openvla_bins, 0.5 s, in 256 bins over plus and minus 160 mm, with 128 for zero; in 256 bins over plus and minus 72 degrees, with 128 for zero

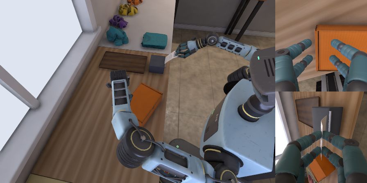R 272 -261 1013, -77 24 59, 61 54 58, 0, tips 19 -4 130, 19 7 130, -19 5 131, -19 -6 130. L -77 69 810, 1 57 82, 56 -68 47, 35, tips 19 26 131, 19 -25 131, -19 -25 131, -19 26 131. Base. Camera 846, -1 -57 -82

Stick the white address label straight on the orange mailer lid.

101 143 117 128 130 131 0 128 128 128 128 128 128 128 128 128 128 128 128 128 128 128 128 128 128 79 128 128 128 128 128 128 128 128 128 128 128 128 128 128 128
